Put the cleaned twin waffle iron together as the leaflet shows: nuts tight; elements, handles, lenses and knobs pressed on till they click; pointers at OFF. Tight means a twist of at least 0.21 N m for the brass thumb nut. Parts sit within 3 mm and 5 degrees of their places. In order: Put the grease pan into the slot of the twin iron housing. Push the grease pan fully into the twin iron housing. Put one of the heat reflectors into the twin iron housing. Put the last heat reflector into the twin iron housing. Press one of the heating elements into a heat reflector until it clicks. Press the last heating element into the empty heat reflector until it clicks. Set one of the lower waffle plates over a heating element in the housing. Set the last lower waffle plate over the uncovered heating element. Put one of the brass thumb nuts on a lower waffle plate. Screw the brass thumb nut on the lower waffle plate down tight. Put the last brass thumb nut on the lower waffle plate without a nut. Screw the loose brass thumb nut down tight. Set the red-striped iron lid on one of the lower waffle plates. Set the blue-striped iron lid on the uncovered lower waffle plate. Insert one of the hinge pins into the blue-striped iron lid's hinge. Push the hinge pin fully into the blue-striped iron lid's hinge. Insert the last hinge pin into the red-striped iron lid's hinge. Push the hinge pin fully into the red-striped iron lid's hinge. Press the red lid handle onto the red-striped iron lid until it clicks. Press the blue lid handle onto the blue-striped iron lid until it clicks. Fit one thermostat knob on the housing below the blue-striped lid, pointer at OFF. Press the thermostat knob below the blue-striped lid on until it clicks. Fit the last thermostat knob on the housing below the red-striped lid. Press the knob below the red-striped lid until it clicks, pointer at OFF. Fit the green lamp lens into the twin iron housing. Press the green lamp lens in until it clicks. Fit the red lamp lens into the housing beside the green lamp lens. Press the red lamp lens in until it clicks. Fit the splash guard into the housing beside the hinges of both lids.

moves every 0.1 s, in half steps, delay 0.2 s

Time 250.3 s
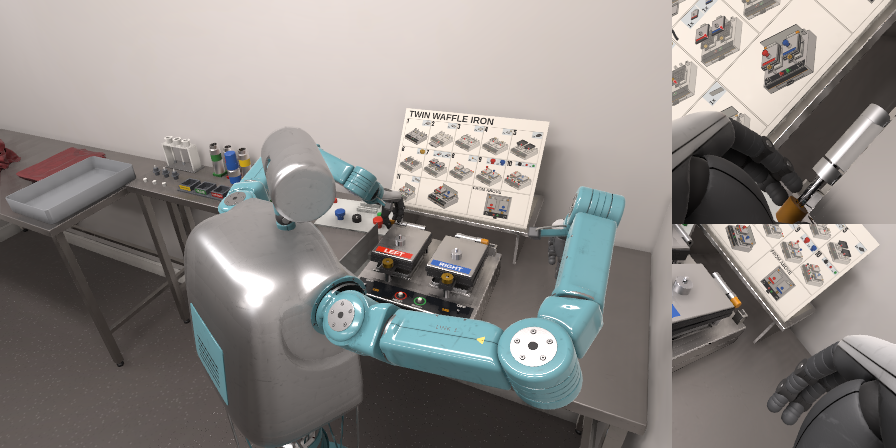C533 R595653437500600500528500596034t515522625i523571626m506571625e553627357 L524689547507599507438510423024t515473624i524434625m506433626e449636572

L490500506
L491500506
L491500506
L493500509
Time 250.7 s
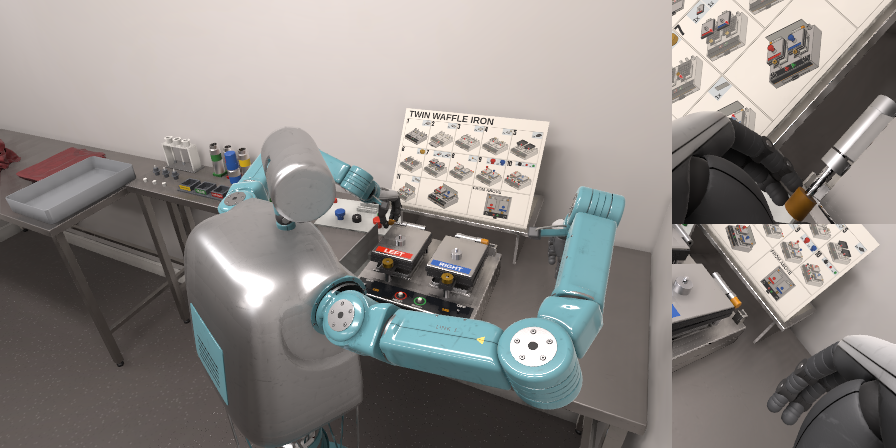C533 R595652437500600500528500596034t515522625i523571626m506571625e553627357 L522689548507599507438510423024t515473624i524434625m506433626e447637572

L496500510
L500500511
L504500509
L504498509
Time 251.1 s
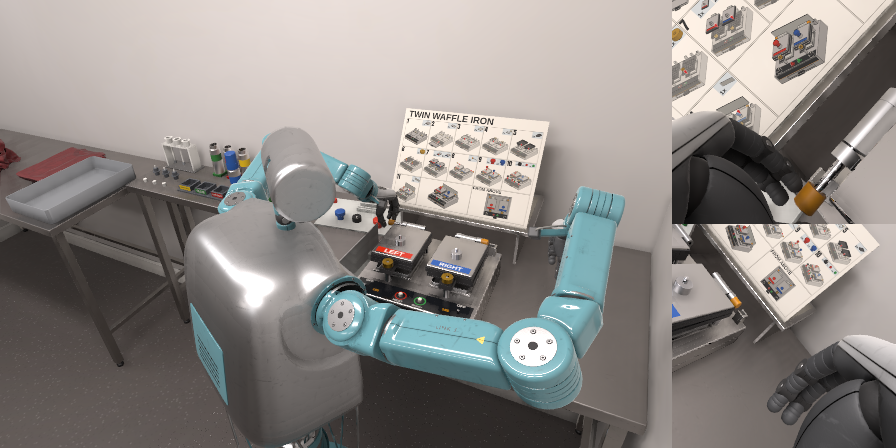C533 R595652437500600500528500596034t515522625i523571626m506571625e553627357 L521689550507599507438510423024t515473624i524434625m506433626e445637573

L504498511
L506498510
L506500510
L507500508501500502500
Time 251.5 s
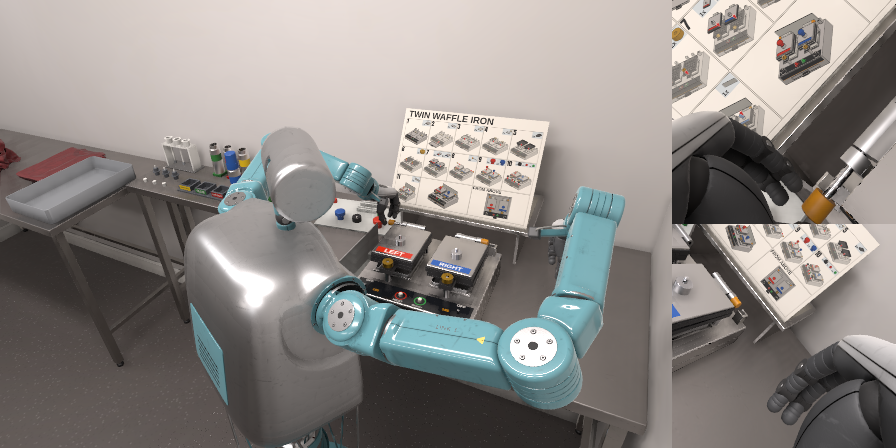C533 R595652437500600500528500596034t515522625i523571626m506571625e553627357 L522688552507599507438510422024t515473624i524434625m506433626e444637573

L507500506
L508498499
L509500496
L510500494
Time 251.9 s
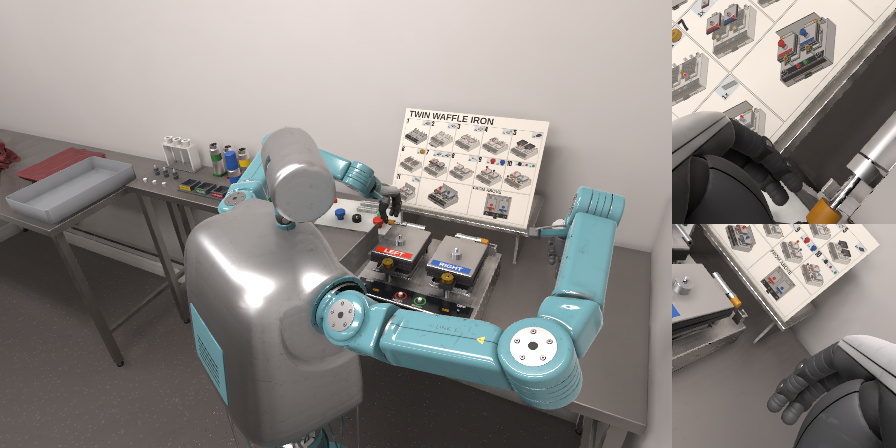C533 R595653437500600500528500596034t515522625i523571626m506571625e553627357 L524688553506600507438510423024t515473624i524434625m506433626e445637573

L510500494
L509500494
L509500494
L510500494
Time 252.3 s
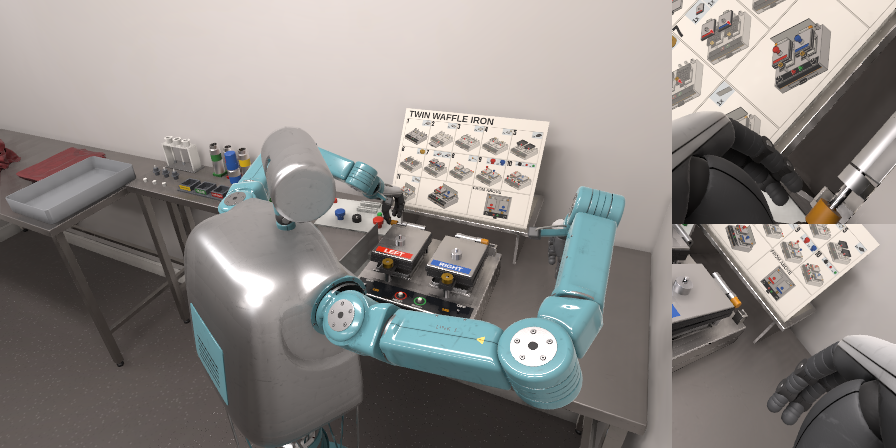C533 R595653437500600500528500596034t515522625i523571626m506571625e553627357 L526688552506600507438510423024t515473624i524434625m506433626e448637572

L510500494
L509500496
L509500496
L510500494
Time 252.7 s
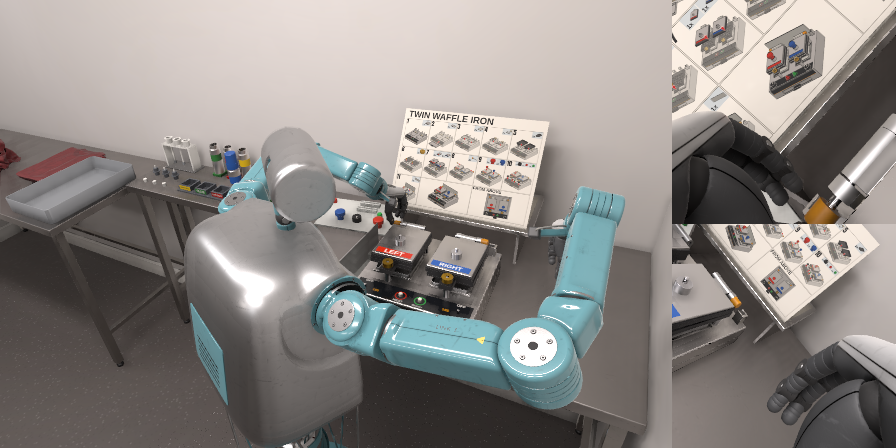C533 R595653437500600500528500596034t515522625i523571626m506571625e553627357 L528688551506600507438510422024t515473624i524434625m506433626e450637572

L510500494e511492496
hold
L502498499
hold
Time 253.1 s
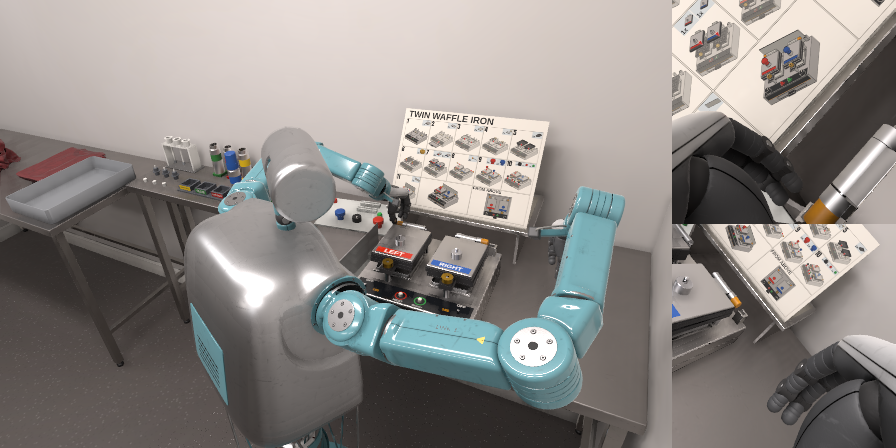C533 R596653437500600500528500596034t515522625i523571626m506571625e553627357 L530688550506600508438510422025t514473624i524434625m506433626e452636571

hold
hold
L494500502t501499500
L490498506
L491484506
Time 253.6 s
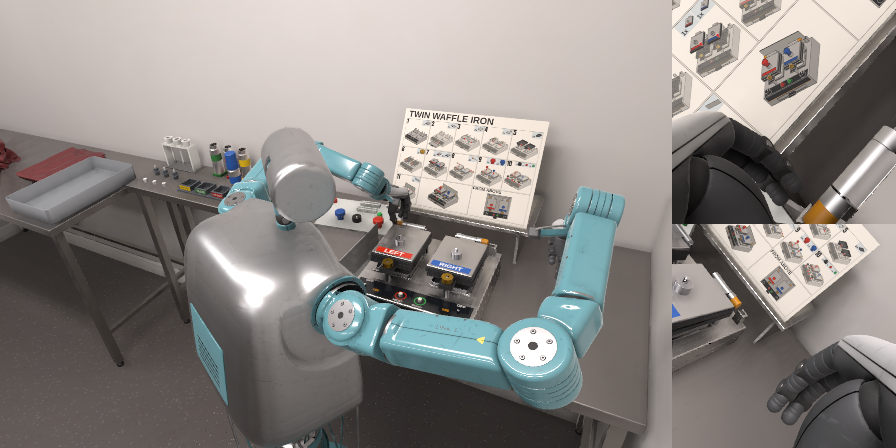C533 R595653437500600500528500596034t515522625i523571626m506571625e553627357 L529688550506600507437510423024t515473624i524434625m506433626e452636571

L495466504t500503500i500497500m500497499
L496452512t500509500i500491500m500492499
L492444529498502501500t500511500i500490500m500490500
L483442561497504503500i500492500
